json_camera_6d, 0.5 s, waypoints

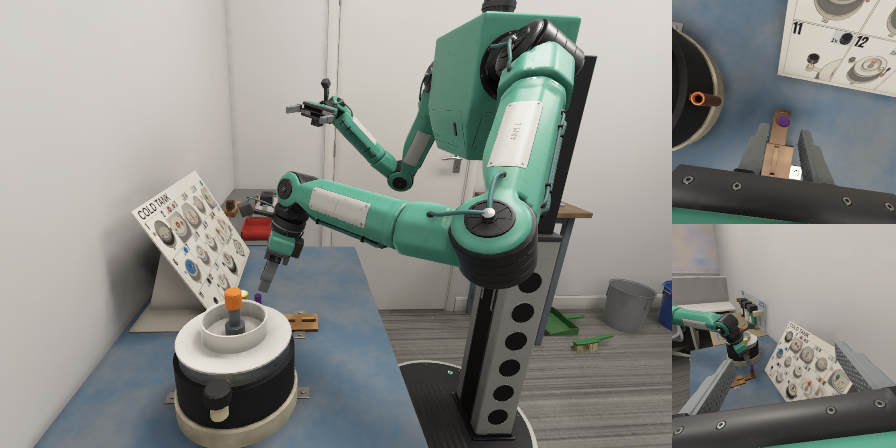R -95 -342 1111, -41 36 -84, -89 -35 28, 110. L -150 121 751, -38 88 26, -10 -32 94, 33. Base. Camera 471, 4 -95 -32
{"right": {"position": [-0.095, -0.342, 1.111], "rotation": [0.197, -0.865, -0.462, -0.890, -0.355, 0.285], "gripper": 0.110}, "left": {"position": [-0.150, 0.121, 0.751], "rotation": [-0.918, -0.336, -0.211, -0.098, -0.324, 0.941], "gripper": 0.033}, "base": [0.000, 0.000, 0.000]}

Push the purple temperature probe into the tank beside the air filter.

{"right": {"position": [-0.096, -0.342, 1.110], "rotation": [0.197, -0.865, -0.462, -0.890, -0.356, 0.285], "gripper": 0.110}, "left": {"position": [-0.167, 0.160, 0.763], "rotation": [-0.918, -0.336, -0.210, -0.097, -0.324, 0.941], "gripper": 0.033}, "base": [0.000, 0.000, 0.000]}
